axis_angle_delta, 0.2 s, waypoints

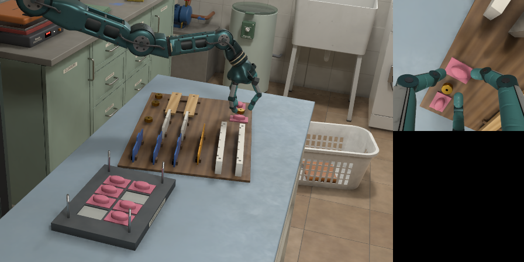R 745 -1 62, 6 -2 -100, -98 20 -6, 50, tips 0 -33 153, 29 17 153, -29 17 152. Base. Camera 364 -1720 800, 12 89 -44, 99 -10 8

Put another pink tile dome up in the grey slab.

position: -0.1 -0.1 -2.1; rotation: 0.33 -0.55 -0.77 0.1; gripper: 5.0; index: 0.0 0.0 0.0; middle: 0.0 0.0 0.0
base: 0.0 0.0 0.0
